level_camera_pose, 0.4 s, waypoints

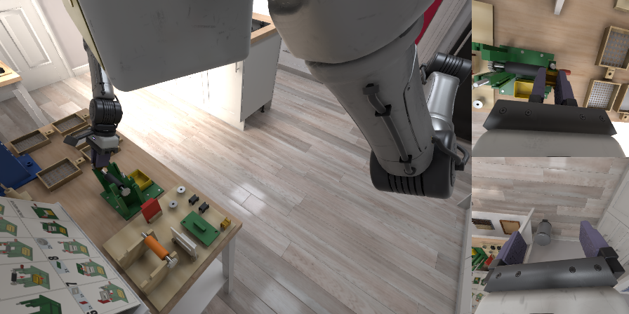R 476 406 518, -2 100 7, 91 4 -41, 94. L -435 573 525, -30 88 -37, -78 0 63, 19. Base. Camera 721, 2 72 69, 100 -3 0
R619602380498600507591504459094 L391643381470588463422500563019 B500500500

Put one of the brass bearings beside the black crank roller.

L391651381471588463422500563000
